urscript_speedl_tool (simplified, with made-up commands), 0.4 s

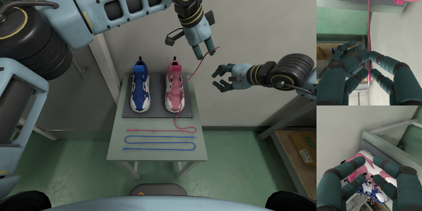R 241 379 387, -35 70 62, 17 70 -69, 11, tips 19 -14 131, 19 14 131, -19 14 131, -19 -14 131. L 158 274 404, 52 84 16, -12 -12 99, 0, tips 19 6 130, 19 -6 131, -19 -9 132, -19 9 132. Base. Head 0 55. Camera 1371, 0 83 56, 100 0 0

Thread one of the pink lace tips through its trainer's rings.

right: speedl(in_tool([0.000, 0.000, 0.000, 0.00, 0.00, 0.00]), a=5)
right: rq_move(229)
right: set_thumb([0.000, 0.000, 0.000])
right: set_index([0.000, 0.000, 0.000])
right: set_middle([0.000, 0.000, 0.000])
right: set_ring([0.000, 0.000, 0.000])
left: speedl(in_tool([0.204, 0.029, -0.083, -0.09, 0.39, -0.12]), a=5)
left: rq_move(255)
left: set_thumb([0.000, 0.000, 0.000])
left: set_index([0.000, 0.000, 0.000])
left: set_middle([0.000, 0.000, 0.000])
left: set_ring([0.000, 0.000, 0.000])
set_base([0.000, 0.000, 0.000])
set_head([0.00, 0.00])
